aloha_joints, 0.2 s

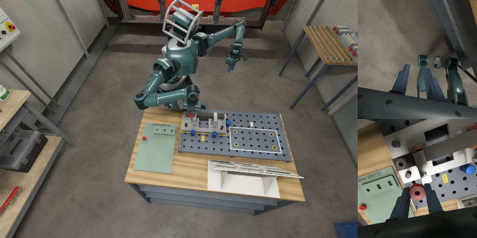R joints 105 69 -87 112 -78 104 -76, 395 -325 1026, 0 0 -100, 86 50 -1, 29. L joints 119 58 -100 125 -69 94 59, 349 214 1029, 0 0 -100, -14 -99 0, 30. Torso joints 349. Base. Camera 792 -849 1915, -40 41 -82, 74 67 -3
[2.076, 1.005, -1.737, 2.174, -1.205, 1.638, 1.022, 0.27, 1.831, 1.209, -1.513, 1.951, -1.370, 1.821, -1.329, 0.26, 0.349, 0.000, 0.000, 0.000]

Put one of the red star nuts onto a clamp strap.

[2.076, 1.006, -1.737, 2.174, -1.205, 1.638, 1.021, 0.27, 1.822, 1.020, -1.493, 1.801, -1.373, 1.828, -1.497, 0.00, 0.349, 0.000, 0.000, 0.000]
